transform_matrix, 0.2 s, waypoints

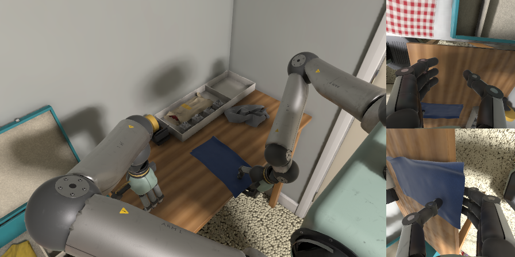R 420 -151 5, 57 1 -82, -82 -1 -57, 32, tips 0 -25 145, 23 24 147, 0 25 146, -23 24 147. L 560 194 134, 7 0 -100, 100 2 7, 49, tips 0 34 145, 23 -33 147, 0 -32 147, -23 -33 147. Base. Camera 96 406 886, 53 -49 -69, -70 -72 -3
right matrix: 0.014 -0.821 0.571 0.420 -1.000 -0.013 0.006 -0.151 0.002 -0.571 -0.821 0.005; gripper: 0.032; thumb: 0.000 -0.025 0.145; index: 0.023 0.024 0.147; middle: 0.000 0.025 0.146; ring: -0.023 0.024 0.147
left matrix: -0.021 0.997 0.074 0.560 1.000 0.021 0.003 0.194 0.001 0.074 -0.997 0.134; gripper: 0.049; thumb: 0.000 0.034 0.145; index: 0.023 -0.033 0.147; middle: 0.000 -0.032 0.147; ring: -0.023 -0.033 0.147
base: 0.000 0.000 0.000

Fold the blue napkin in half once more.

right matrix: 0.015 -0.821 0.571 0.420 -1.000 -0.013 0.006 -0.151 0.002 -0.571 -0.821 0.005; gripper: 0.030; thumb: 0.000 -0.023 0.144; index: 0.023 0.022 0.146; middle: 0.000 0.023 0.146; ring: -0.023 0.022 0.147
left matrix: -0.021 0.997 0.074 0.560 1.000 0.021 0.002 0.194 0.001 0.074 -0.997 0.134; thumb: 0.000 0.035 0.145; middle: 0.000 -0.033 0.147
